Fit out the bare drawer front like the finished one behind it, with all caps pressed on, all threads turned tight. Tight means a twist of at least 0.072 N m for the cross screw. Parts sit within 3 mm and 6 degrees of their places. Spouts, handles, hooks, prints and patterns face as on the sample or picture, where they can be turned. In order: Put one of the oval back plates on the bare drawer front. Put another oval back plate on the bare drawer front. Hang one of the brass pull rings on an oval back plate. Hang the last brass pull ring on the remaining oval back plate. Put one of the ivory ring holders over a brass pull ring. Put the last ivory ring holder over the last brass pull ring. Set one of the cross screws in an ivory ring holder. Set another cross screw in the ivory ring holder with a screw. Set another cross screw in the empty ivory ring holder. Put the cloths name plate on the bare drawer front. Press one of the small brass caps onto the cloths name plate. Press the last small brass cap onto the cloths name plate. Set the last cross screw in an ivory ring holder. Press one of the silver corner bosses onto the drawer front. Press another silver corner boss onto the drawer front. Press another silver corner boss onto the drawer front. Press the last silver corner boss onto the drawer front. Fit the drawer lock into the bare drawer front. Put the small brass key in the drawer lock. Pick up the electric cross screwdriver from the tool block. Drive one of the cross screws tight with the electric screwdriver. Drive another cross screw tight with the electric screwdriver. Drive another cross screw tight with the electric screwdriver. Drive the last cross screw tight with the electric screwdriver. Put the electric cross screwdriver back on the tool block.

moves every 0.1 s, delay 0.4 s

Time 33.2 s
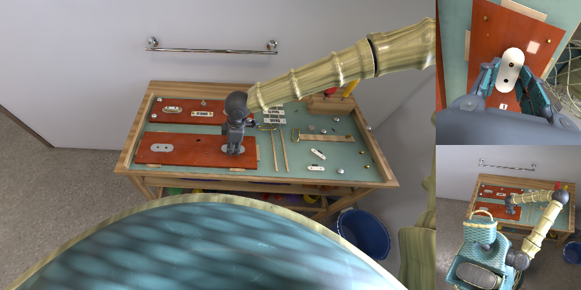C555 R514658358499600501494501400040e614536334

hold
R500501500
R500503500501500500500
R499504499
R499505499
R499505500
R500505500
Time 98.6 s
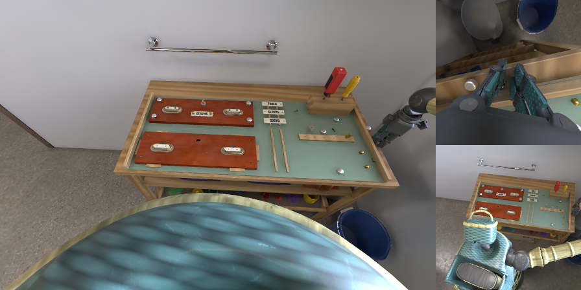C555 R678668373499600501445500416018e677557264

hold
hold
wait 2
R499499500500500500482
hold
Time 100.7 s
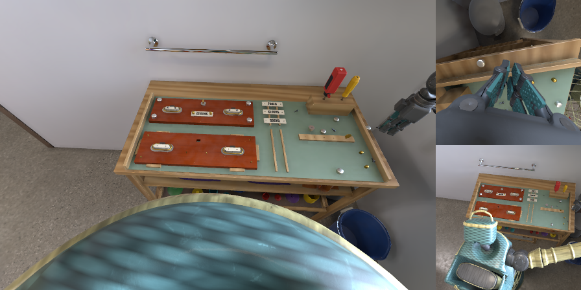C555 R672645373498600503452502412008e678550257

R435500497509477506500
R435500497510477506500
R435500497510476505500
R435501498511477505500e499508509
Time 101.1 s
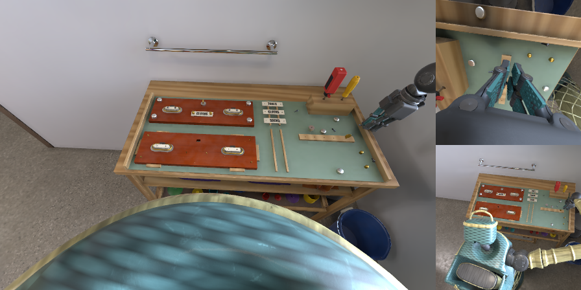C555 R647640372488599510481507402008e679549254

R435501498512477504500
R436501497513477504500
R436500497513478504500
R435500497513478503500
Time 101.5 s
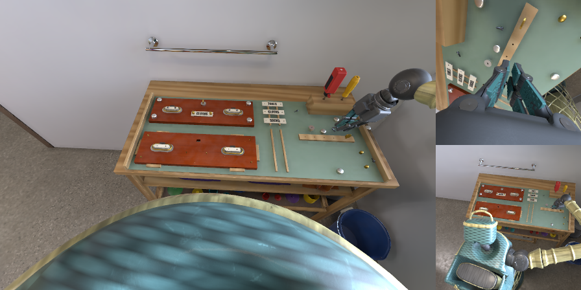C555 R619640371477596517515521403008e679550255

R434500497514478502500
R435501497515479502500
R435501497516479502500
R435500497516480502500e487506532
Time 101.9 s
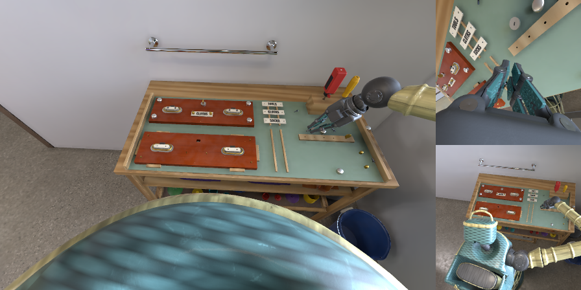C555 R592640370465591525544539419008e677552261

R435500497517480501500e484507535
R435501497518481501500e482507537
R435501497518481500500e480510539
R435500497518482500500e478517540
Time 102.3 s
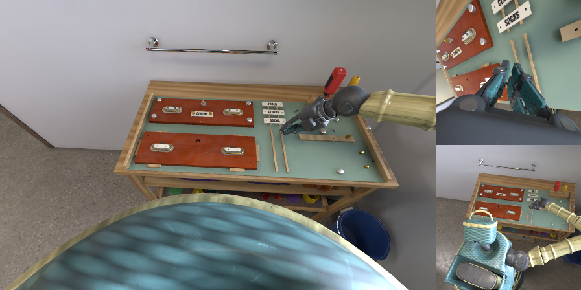C555 R561640369454583532567556451008e671552277

R435500497519482500500e477526539
R435500497520483499500e476531539
R435501497520484499500e473535539
R434500497521484499500e469539539
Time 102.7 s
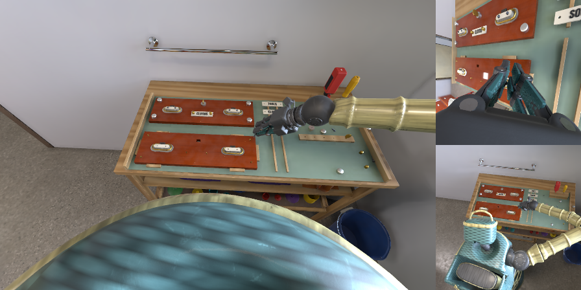C555 R537640368446575537576563482008e665554290

R434500496521484498500
R435500496522485498500e463539536
R435500497522486498500e459542534
R435500497522487498500e455539533
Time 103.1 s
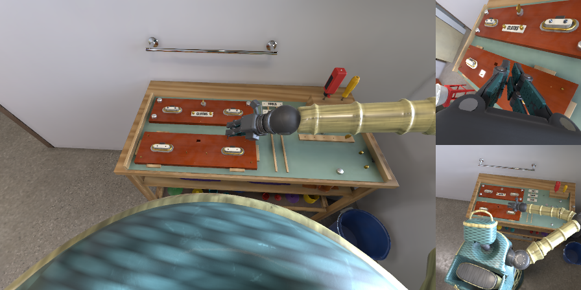C555 R509640366438566542577561519008e654565307

R435500497523488497500e452535532
R435500496524489497500
R435500496523490497500
R439500496522491497500e446521525
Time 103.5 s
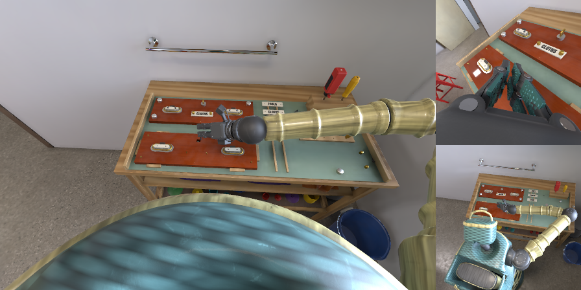C555 R482640365430554546571546554008e638580323

R446502497520492497500e451520519
R460509497515494498500e464522511
R475517497509496498500e476523504
R488518498505498499500e488522499
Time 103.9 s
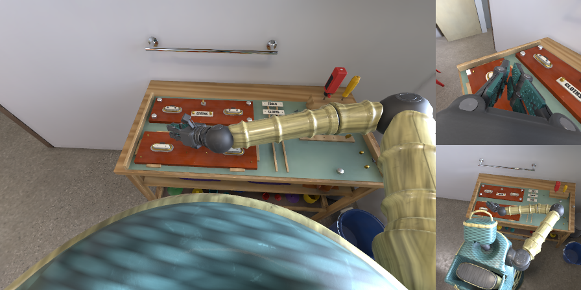C555 R454639364424542550562520576008e616591337

R496515499e496514498
R498510499
R499505499
R499502500
